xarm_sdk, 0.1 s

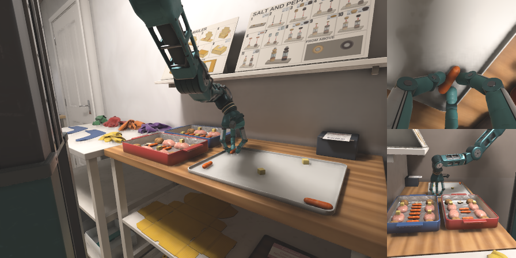R 491 248 20, 0 0 -100, -37 93 0, 18, tips 0 -20 153, 14 8 152, -14 8 152. Base. Camera -15 -389 270, 45 87 -19, 88 -46 -5
arm.set_servo_cartesian([490.9, 247.9, 19.7, -179.9, 0.1, -158.3])
arm.set_gripper_position(104)
arm.move_thumb(0.0, -19.6, 152.8)
arm.move_index(14.1, 8.1, 151.8)
arm.move_middle(-14.0, 8.1, 151.8)
base.move(0.0, 0.0, 0.0)

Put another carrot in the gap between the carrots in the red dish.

arm.set_servo_cartesian([491.0, 248.0, 27.7, -180.0, 0.8, -158.3])
arm.set_gripper_position(20)
arm.move_thumb(0.0, -11.0, 149.6)
arm.move_index(11.1, 4.1, 149.8)
arm.move_middle(-9.1, 3.1, 148.8)
base.move(-0.1, 0.0, 0.0)
